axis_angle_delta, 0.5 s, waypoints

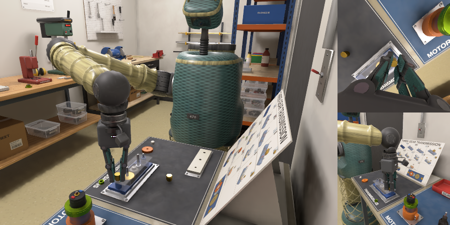R 754 -58 72, 1 0 -100, 52 -85 1, 14. Camera 1209 270 429, -88 -35 -32, -37 93 1

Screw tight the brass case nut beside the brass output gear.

position: 0.0 0.0 -0.2; rotation: 0.02 0.00 -1.00 59.7; gripper: 0.8
